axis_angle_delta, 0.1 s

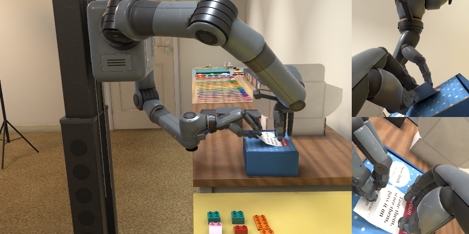R 552 -75 889, 0 0 -100, 20 98 0, 28, tips 17 25 123, 26 69 125, 6 69 124, -15 70 121. L 477 -77 895, 81 -3 -59, -59 -2 -81, 0, tips 17 -40 123, 24 -51 125, 6 -54 123, -12 -46 120. Base. Camera 297 -1220 1247, -7 97 -25, 100 6 -4

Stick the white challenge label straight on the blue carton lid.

right position: 0.0 0.1 -0.7; rotation: -0.09 -1.00 -0.01 0.1; gripper: 2.8; thumb: 0.0 -0.1 0.0; index: 0.0 0.0 0.0; middle: 0.0 0.0 0.0; ring: 0.0 0.0 0.0
left position: 0.0 0.0 0.0; rotation: -0.31 0.93 0.20 0.2; thumb: 0.3 -1.1 -0.4; index: -0.1 1.0 -0.4; middle: 0.0 0.5 -0.2; ring: 0.0 0.0 0.0
base: 0.0 0.0 0.0
